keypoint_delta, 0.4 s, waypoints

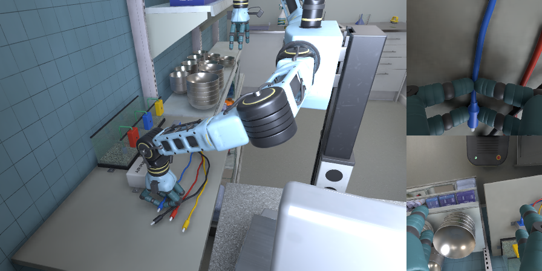R 142 220 1109, 0 100 0, -36 0 -93, 112, tips 19 -66 131, 19 66 131, -19 66 131, -19 -66 131. L -142 565 552, 0 100 3, 97 0 -24, 0, tips 19 7 107, 19 -8 108, -19 -12 106, -19 10 106. Base. Camera 1465, -2 51 86, 100 5 0

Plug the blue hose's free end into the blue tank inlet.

R498500499501500499501500499 L499462508501499499502500501t500487489i500519481m500519484r500481484 B500500500
